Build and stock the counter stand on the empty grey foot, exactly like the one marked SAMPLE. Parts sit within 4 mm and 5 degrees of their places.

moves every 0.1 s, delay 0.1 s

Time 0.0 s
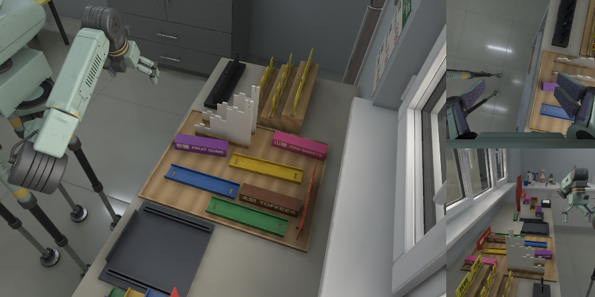C550 R434661453507593537599499485120e403644353

hold
R504501500500501500500
R510502499500502500460
R518503499501506499460
R526504499501511498460
R527505498501514498460e502500501
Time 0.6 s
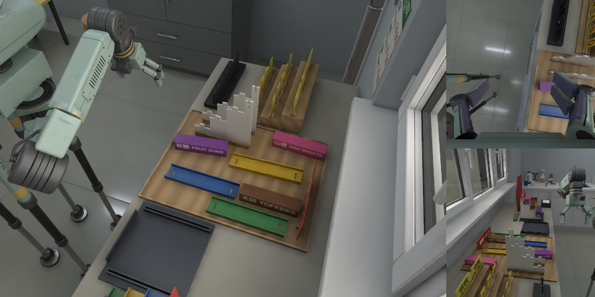C550 R441663453511592537597498476103e403643354

R525505499502517498460e506505500
R523505500502518497460e502502500
R520506499502518497460e503503500
R518505499502518497460e503503500
R518505500502519497466e502499501
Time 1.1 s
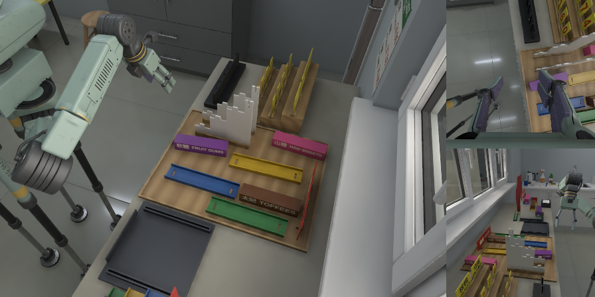C550 R453666452527590534584496445057e405645354

R515506501502518497500e505501503
R514506501502518497500e504498503
R515506500502519497500e505498504
R514504499502518497500e508500505
R513505499502518497500e512502507
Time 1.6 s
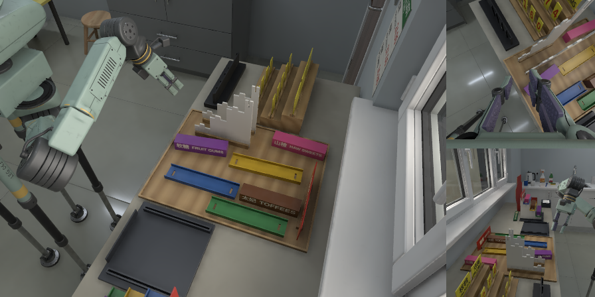C550 R462669452542587525559495420032e408644356

R513505499501518497500e514502507
R513505499502518497500e514502508
R513504499502518497500e515502509
R514505499502518498500e512497510
R514505499502518498500e514499511
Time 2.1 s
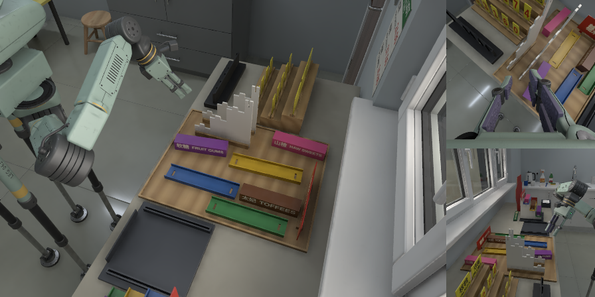C550 R469671452552584512528496404032e416645361

R514505499502518497500e515500512
R514506499502518497500e510494512
R515508498501519497500e507488513
R516508497501518497500e509491513
R517510497502518497500e517504513
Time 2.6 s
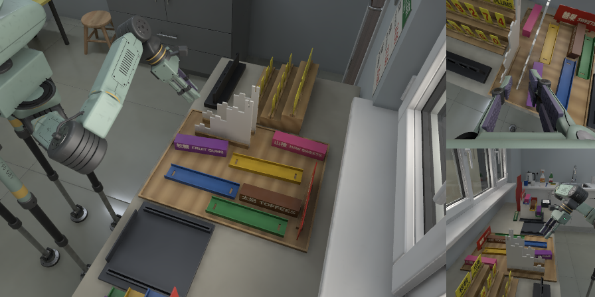C550 R477675451558581495494498400032e422642367

R519514497502518497500e519507514
R519518496502517498500e515505512
R518519495501514498500e510502509
R515517496501509498500
R511514497
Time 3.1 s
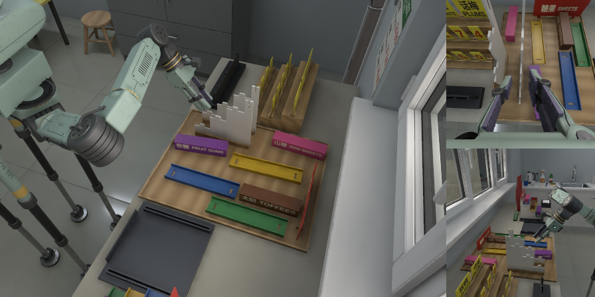C550 R487684449558580481467502406032e429645373

R507509498500501500500
R503505499
R501502500
hold
hold
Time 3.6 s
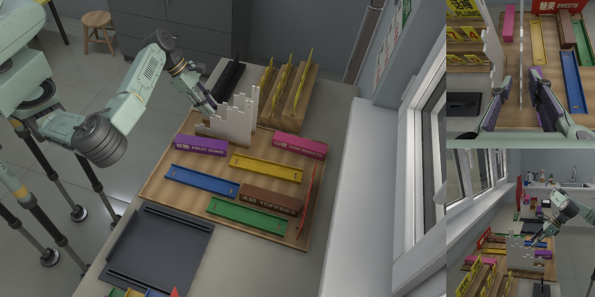C550 R489687449558580481466502406032e430646373

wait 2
R503504498
R508510497
R514519495
R519525493
R521529492
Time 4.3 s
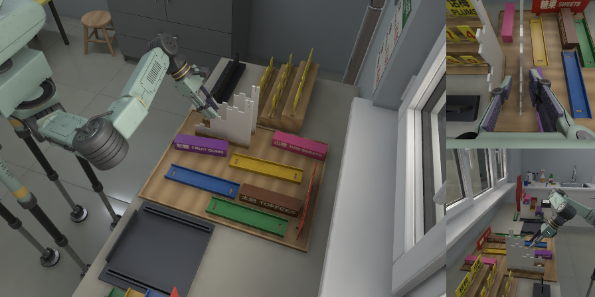C550 R494693447557580481466502406032e431650372

R520529493
R516522495
R512516496501500499468
R507509498
R503505498500500500500
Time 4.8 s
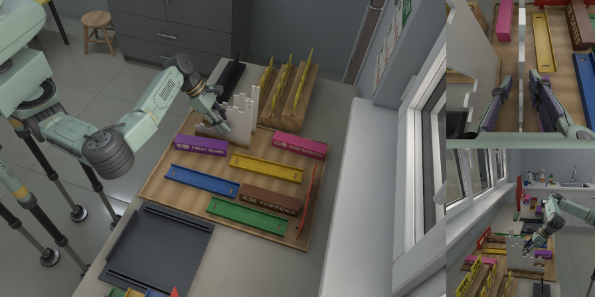C550 R503705444558579481466503406032e433656371

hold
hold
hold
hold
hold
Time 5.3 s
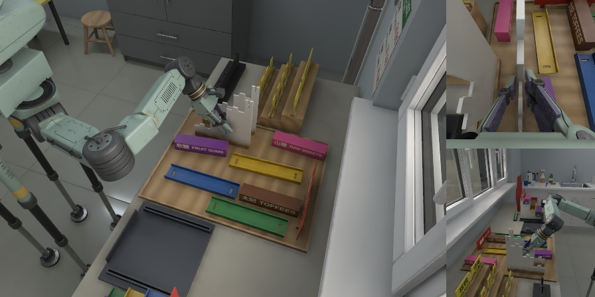C550 R503706444558579481466503406009e433656371

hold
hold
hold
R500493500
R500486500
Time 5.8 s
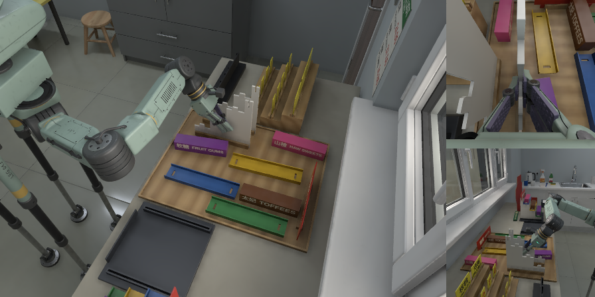C550 R503706444558580481466503406005e433656371

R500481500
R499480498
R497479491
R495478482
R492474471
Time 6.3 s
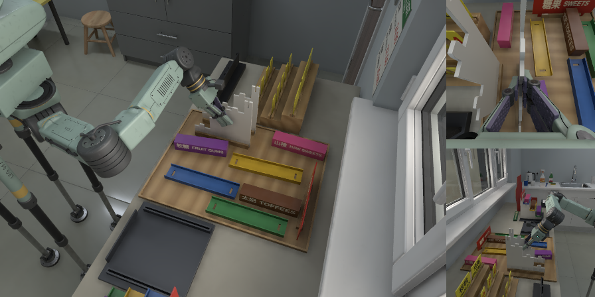C550 R502695441558580482466504406007e429652369

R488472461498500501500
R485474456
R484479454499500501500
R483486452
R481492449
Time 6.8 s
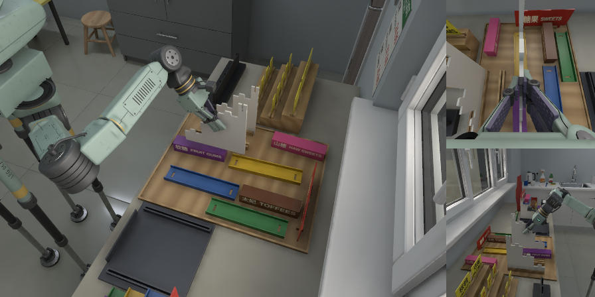C550 R495682419557580482466503406005e410650354

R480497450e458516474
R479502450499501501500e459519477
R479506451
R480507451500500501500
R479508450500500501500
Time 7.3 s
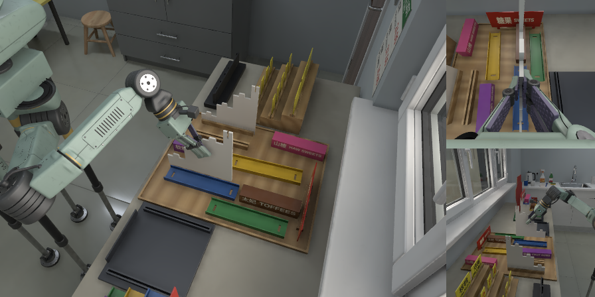C550 R484682391557580481466502406005e386661341

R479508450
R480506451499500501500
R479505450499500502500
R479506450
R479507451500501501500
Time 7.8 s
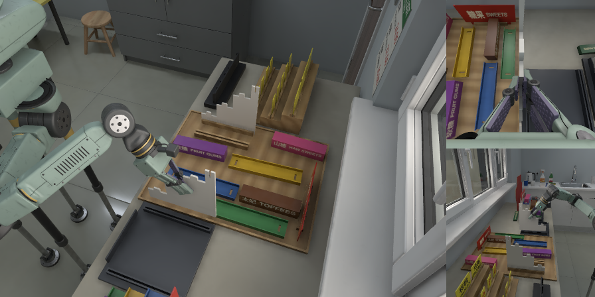C550 R473686363555581481466501406005e363672337

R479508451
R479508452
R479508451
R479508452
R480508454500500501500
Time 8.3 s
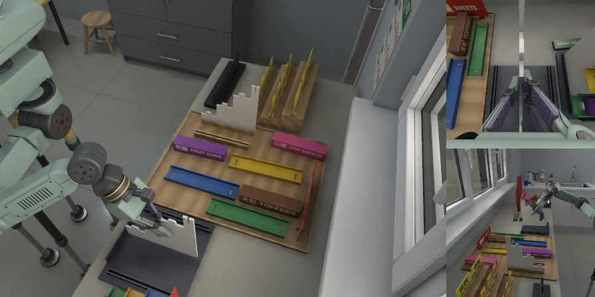C550 R462691336554582481466501406005e347681339

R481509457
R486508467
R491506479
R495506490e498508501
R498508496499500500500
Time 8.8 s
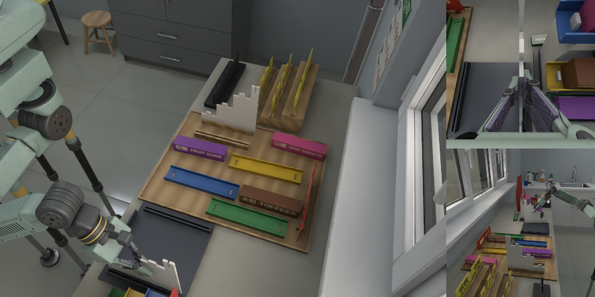C550 R454695318554582482466501406005e341686340

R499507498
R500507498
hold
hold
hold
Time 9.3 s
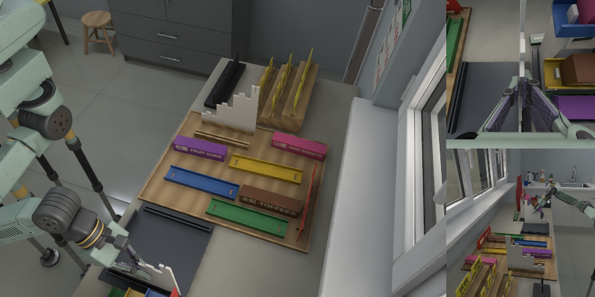C550 R454696318555581482466502406005e341688341

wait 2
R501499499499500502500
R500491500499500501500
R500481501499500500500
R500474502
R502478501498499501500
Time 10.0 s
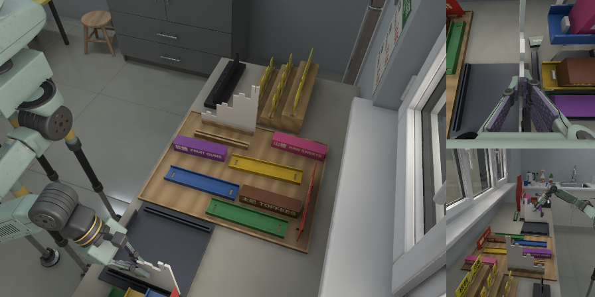C550 R453690318555581481465502406005e342684340

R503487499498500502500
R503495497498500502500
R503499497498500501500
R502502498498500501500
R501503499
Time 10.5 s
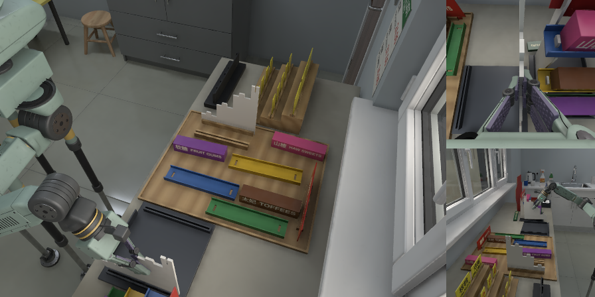C550 R455687317552582479466497406005e344680339

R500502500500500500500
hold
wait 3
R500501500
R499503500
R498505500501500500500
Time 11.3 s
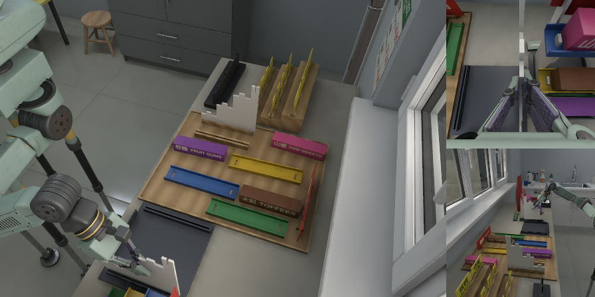C550 R455688317552582479466497406005e344680339

R498505500
R499505500
R499505500500501500500
R499504499
R500504499
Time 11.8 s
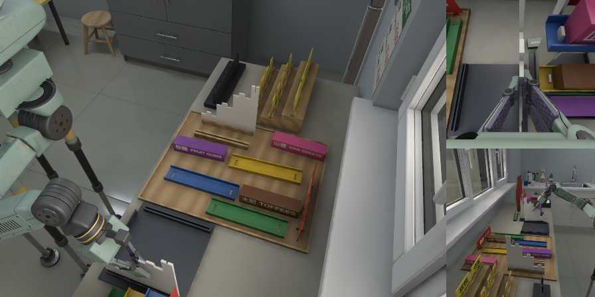C550 R454691317552583479465498406005e343682340

R500504499
R500504499
R500504499
R500505500
R499505501499500499500
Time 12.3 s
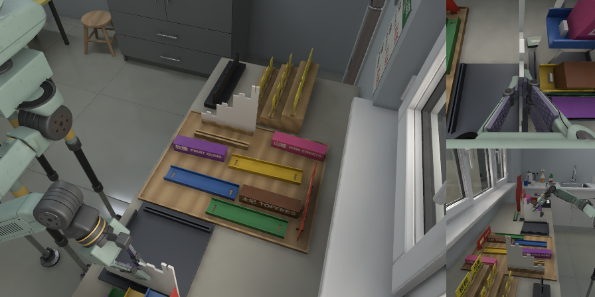C550 R454693317552583479465499406005e343684340

R498505501499500498500
R498505501499500497500
R498505501
R498504501500500498500
R499504500
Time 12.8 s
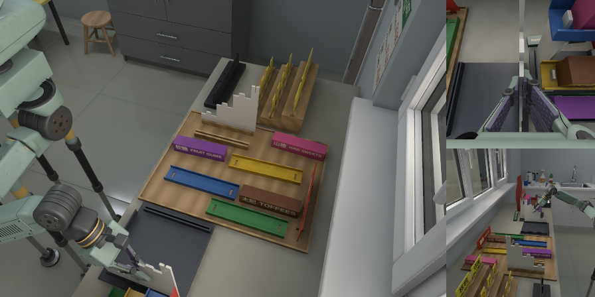C550 R454696317555581478465498406005e339688341

hold
R500501500
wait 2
R500501500500500500518
R500500500
hold
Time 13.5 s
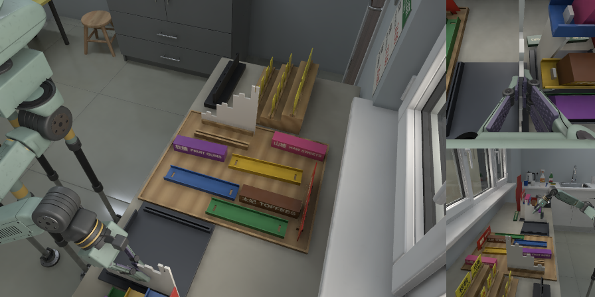C550 R453697317556580478465499406008e339689341

hold
hold
hold
hold
R496494502
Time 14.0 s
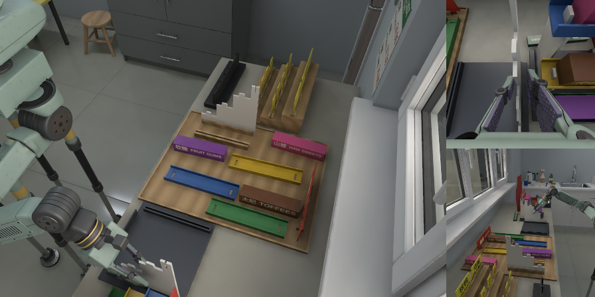C550 R453697317556580478465499406024e339689341

R491487504
R484478506
R480472508
R482473507
R487480507
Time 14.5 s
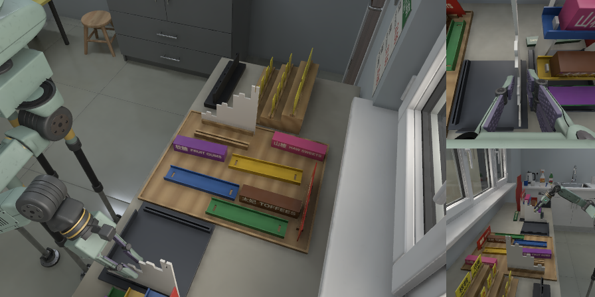C550 R446686320556580478465499406024e334683343

R493488513
R497493522500500501508
R501493534
R502492545
R503492552
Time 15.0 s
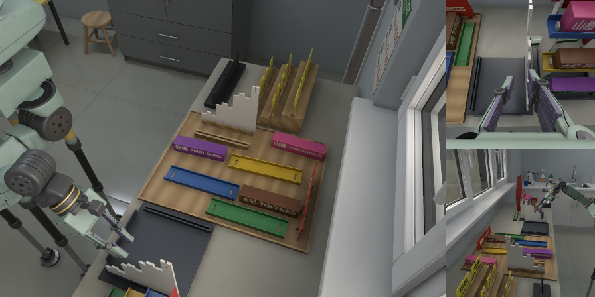C550 R443680333555580477465498406032e333678343

R505493555
R507494555501499499500
R509495554
R513497554e527479494
R517499552e533475494
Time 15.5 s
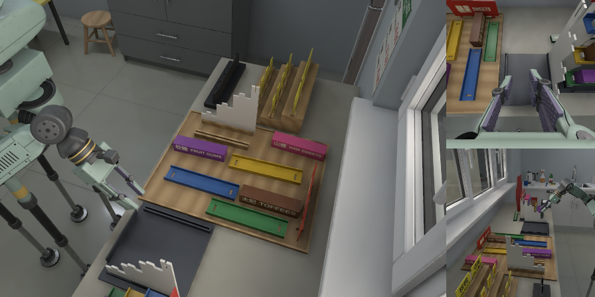C550 R446677362556580478465499406032e341667341

R521500551
R523502550
R525503549
R527503549501499499500
R525502549e552474509
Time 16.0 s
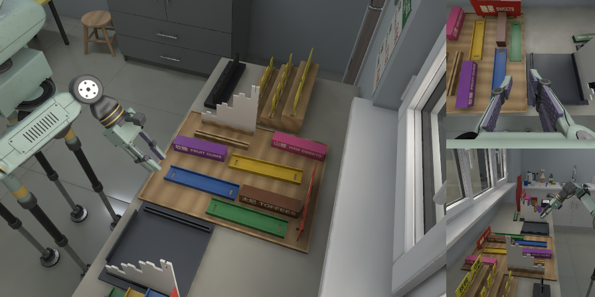C550 R458677390556580478465499406032e365649342

R523502549e561486509
R523503550e570496512
R523503550e568496518
R523503551500499499500e562490525
R522504549e560496529
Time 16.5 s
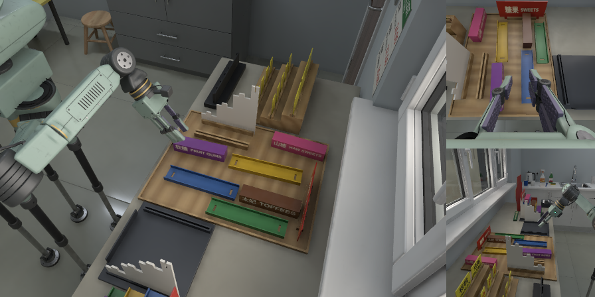C550 R471679418557579479466500406032e400643352

R522505550e557497533
R523506550e547491538
R523505550e547498541
R523505549e547508541
R523506549e541505542
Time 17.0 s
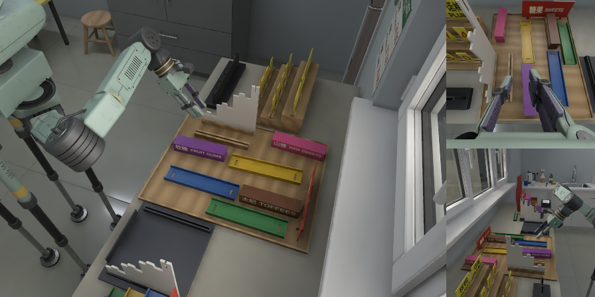C550 R483682445557579479466499406032e428642374

R521506545e530499540
R517505536
R514505524
R510505510
R507506502
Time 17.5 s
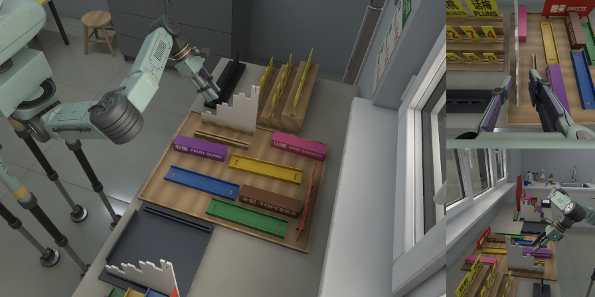C550 R493685465557579479466499406032e439642390

R504506499
R503504498
hold
hold
hold
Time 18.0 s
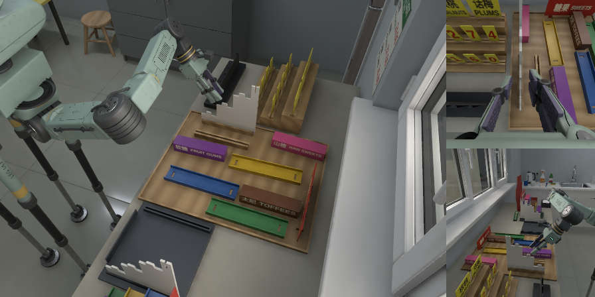C550 R494687464558579479466500406032e439643389

hold
hold
R503505499
R507511498
R513519495500499499500
R518525493
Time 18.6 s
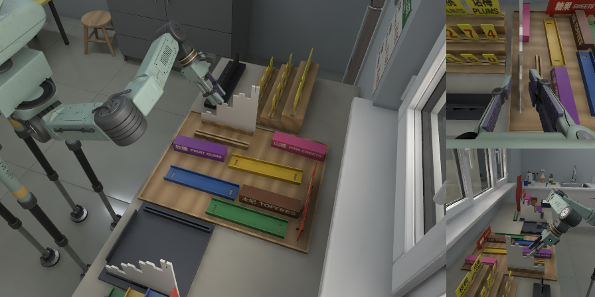C550 R498692463558579479467500406032e440646388

R521528492
R521528493
R517523494
R511516496500500500468
R507509497
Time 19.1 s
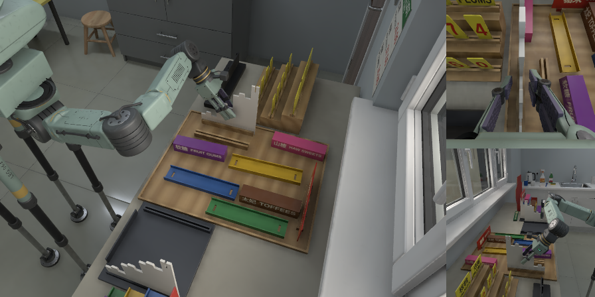C550 R507705460558579479467500406031e442653387

R503505499
R501501500
R500500500
hold
hold
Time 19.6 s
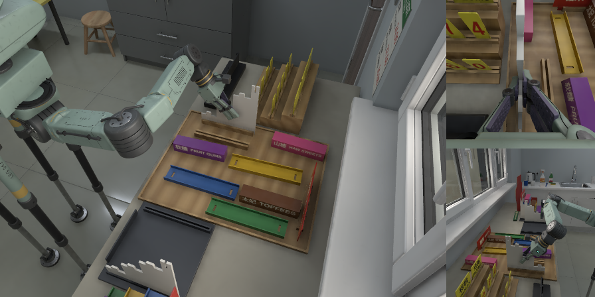C550 R508706459558579479467500406005e443654387

R500493500
R500486500
R500482500
R499481499
R496485491
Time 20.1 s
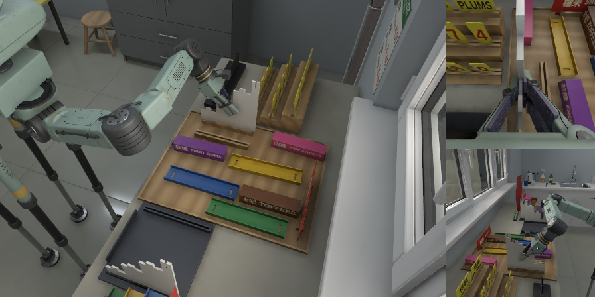C550 R508699459558579480467500406004e441651387

R492489482
R488490469
R483488458
R480487452
R480487451
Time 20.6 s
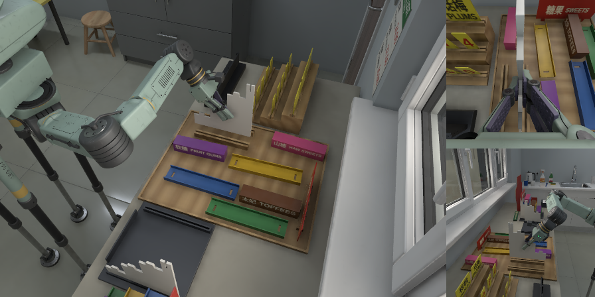C550 R501693441559578480467500406004e429648371

R480487451500500501500
R480487451
R479489450500501502500e458508467
R479491450501501502500e458513470
R480495450501501502500
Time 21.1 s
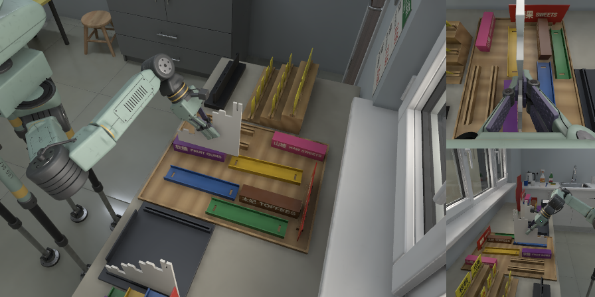C550 R490686414557580481467501406004e406652351

R480500450
R480504449500501501500
R480507451
R480509451500500501500
R480511451
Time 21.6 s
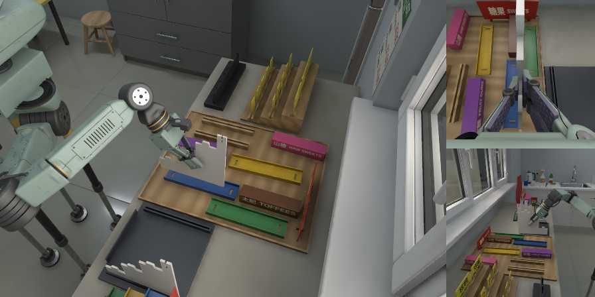C550 R479689386556581481466501406004e380662340

R481512452
R483512456
R487509468
R491508479
R496508489
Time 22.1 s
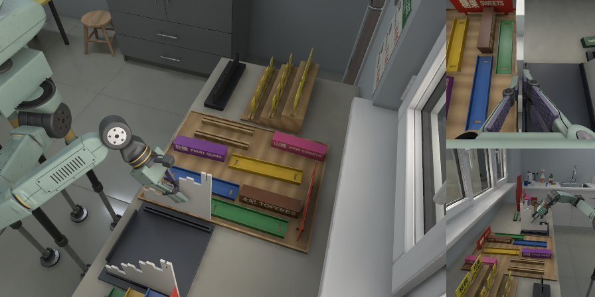C550 R471695366555581481467501406004e361673337

R499508495
R500506499
R499504500
R499502500
hold
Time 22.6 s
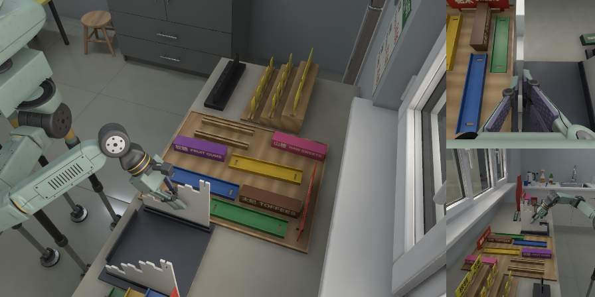C550 R471698365555581481466501406004e360675337

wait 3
R500500500
R500502499
R500503498
R500504498500501500500
R500504499
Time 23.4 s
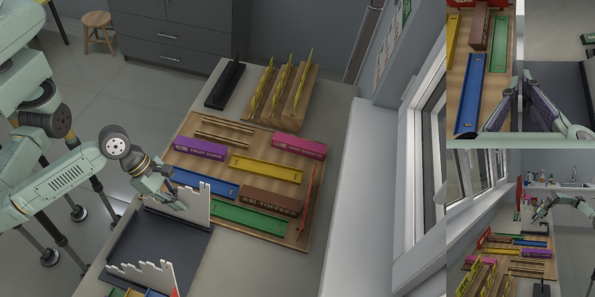C550 R471699364555581480466501406004e360675337

R500504500
R500504500
R500505500
R500505500
R500504500499500499500
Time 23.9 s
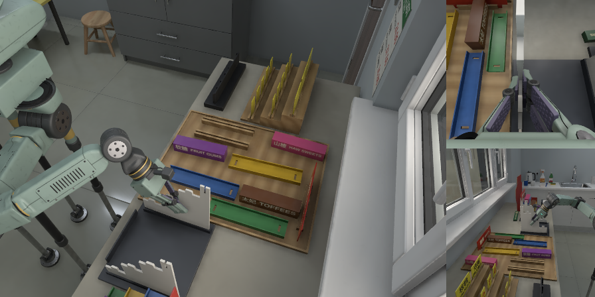C550 R471702364555581480466500406004e359677337

R499504501499500498500
R499505501499500498500
R498505501500500498500
R498505501500500498500
R499504500
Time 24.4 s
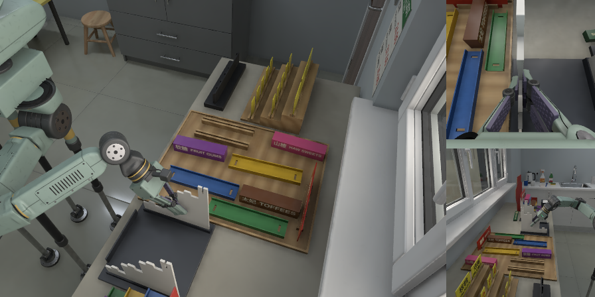C550 R470705364558579479466500406004e357680337

R500502500
hold
hold
R500501500500500500518
hold
hold
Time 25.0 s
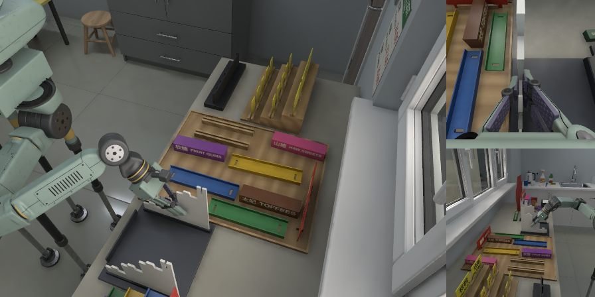C550 R470705364558578479466500406014e356680337

hold
hold
hold
R496494501
R491487503
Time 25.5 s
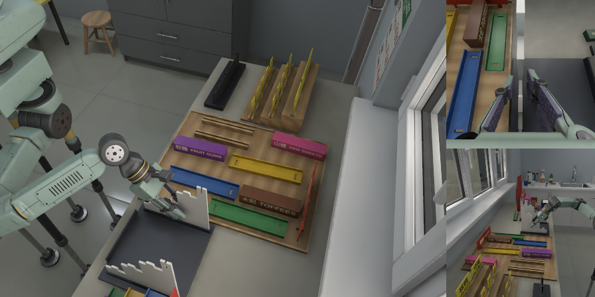C550 R469704364558579479466500406024e356680337

R483477506
R478470508500500501500
R478470508500499502500
R482472507500497504535
R487472503501495507500
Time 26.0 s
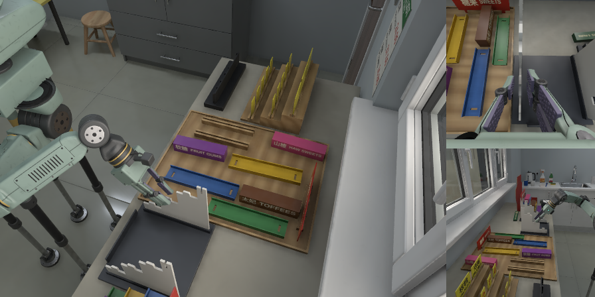C550 R459690368557580480468499405025e350672338

R492469499501493510500
R500468495501492511500
R507469492502491512500
R512475488502491512500
R514479482501491512500
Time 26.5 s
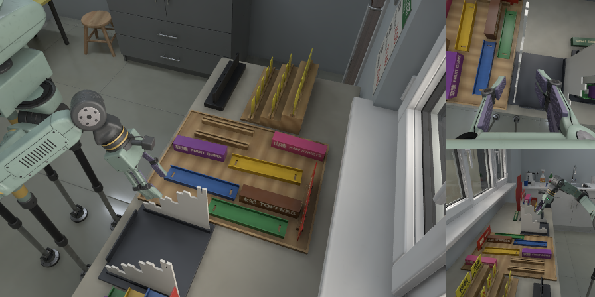C550 R460673365541591490483497401059e360658340

R517483472500492511500
R520485463501493510500
R522490457501493509500
R524495455500494508500
R527502459499495508500
